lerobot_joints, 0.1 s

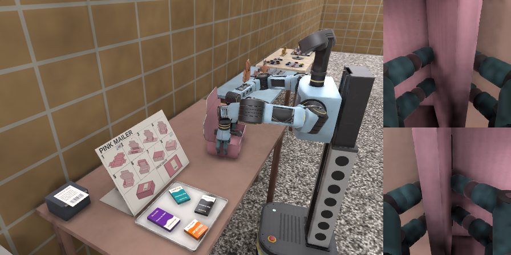R joints 80 32 -90 101 79 -91 -19, 450 -100 25, 0 -8 -100, 2 100 -8, 6, tips 19 -12 130, 19 10 128, -19 10 128, -19 -11 128. L joints 109 34 -123 105 -80 65 154, 450 133 30, 0 0 -100, 1 100 0, 20, tips 19 17 128, 19 -19 129, -19 -19 129, -19 17 129. Torso joints 601. Base. Camera 220 1323 789, 28 -84 -46, -95 -31 -2
{"right_j1.pos": 79.9, "right_j2.pos": 32.0, "right_j3.pos": -89.5, "right_j4.pos": 101.1, "right_j5.pos": 78.8, "right_j6.pos": -90.9, "right_j7.pos": -19.3, "right_grip.pos": 5, "right_thumb_x.pos": 18.7, "right_thumb_y.pos": -12.2, "right_thumb_z.pos": 129.5, "right_index_x.pos": 18.6, "right_index_y.pos": 9.8, "right_index_z.pos": 128.2, "right_middle_x.pos": -18.6, "right_middle_y.pos": 10.1, "right_middle_z.pos": 127.7, "right_ring_x.pos": -18.6, "right_ring_y.pos": -11.2, "right_ring_z.pos": 128.2, "left_j1.pos": 109.2, "left_j2.pos": 34.2, "left_j3.pos": -122.9, "left_j4.pos": 105.5, "left_j5.pos": -79.6, "left_j6.pos": 65.5, "left_j7.pos": 154.1, "left_grip.pos": 18, "left_thumb_x.pos": 18.8, "left_thumb_y.pos": 17.4, "left_thumb_z.pos": 128.5, "left_index_x.pos": 18.6, "left_index_y.pos": -18.8, "left_index_z.pos": 128.8, "left_middle_x.pos": -18.6, "left_middle_y.pos": -18.7, "left_middle_z.pos": 128.8, "left_ring_x.pos": -18.6, "left_ring_y.pos": 17.4, "left_ring_z.pos": 128.9, "t1.pos": 601.2, "forward.pos": 0.0, "left.pos": 0.0, "turn_left.pos": 0.0}

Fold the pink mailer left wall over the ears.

{"right_j1.pos": 79.6, "right_j2.pos": 32.0, "right_j3.pos": -89.6, "right_j4.pos": 101.0, "right_j5.pos": 78.8, "right_j6.pos": -90.6, "right_j7.pos": -19.6, "right_grip.pos": 0, "right_thumb_x.pos": 18.7, "right_thumb_y.pos": -10.0, "right_thumb_z.pos": 128.9, "right_index_x.pos": 18.6, "right_index_y.pos": 5.1, "right_index_z.pos": 126.3, "right_middle_x.pos": -18.6, "right_middle_y.pos": 4.9, "right_middle_z.pos": 126.1, "right_ring_x.pos": -18.6, "right_ring_y.pos": -4.4, "right_ring_z.pos": 125.8, "left_j1.pos": 109.2, "left_j2.pos": 34.3, "left_j3.pos": -122.9, "left_j4.pos": 105.4, "left_j5.pos": -79.6, "left_j6.pos": 65.5, "left_j7.pos": 153.8, "left_grip.pos": 4, "left_thumb_x.pos": 18.8, "left_thumb_y.pos": 2.0, "left_thumb_z.pos": 122.2, "left_index_x.pos": 18.6, "left_index_y.pos": 4.7, "left_index_z.pos": 118.1, "left_middle_x.pos": -18.6, "left_middle_y.pos": 4.8, "left_middle_z.pos": 118.0, "left_ring_x.pos": -18.6, "left_ring_y.pos": -8.3, "left_ring_z.pos": 116.3, "t1.pos": 601.0, "forward.pos": -0.1, "left.pos": 0.0, "turn_left.pos": 0.0}
